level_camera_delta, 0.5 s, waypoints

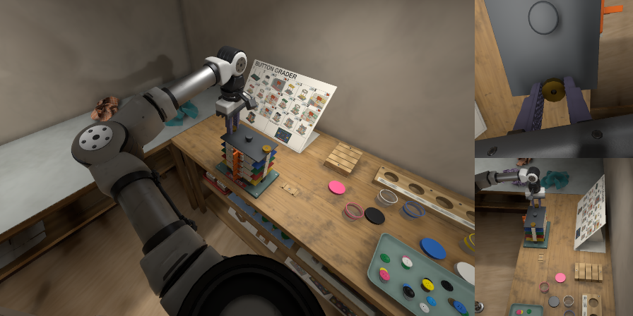R -16 405 523, 0 100 0, -58 0 -81, 27. Base. Head 10 47. Camera 594, 0 73 68, 100 0 0

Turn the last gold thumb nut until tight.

R501500499500629500515 B500500500 E501500
